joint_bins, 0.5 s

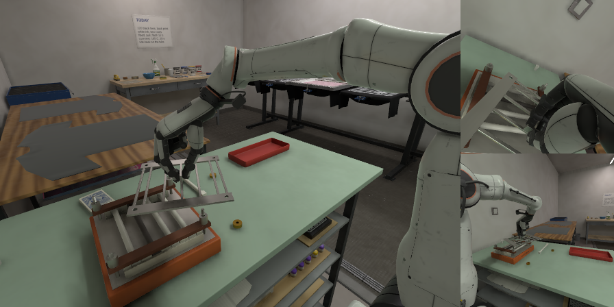R joints 0 1 96 17 81 -99, 561 147 171, 3 6 -100, 41 91 7, 0, tips 21 57 176, 33 78 178, 8 78 177, -14 60 80, -31 60 73. Torso joints 351. Base. Camera 57 355 468, 73 -53 -42, -60 -80 -2

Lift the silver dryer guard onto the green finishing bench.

158 105 153 131 96 173 1 128 128 128 128 128 128 128 128 128 128 128 128 128 128 128 128 128 128 128
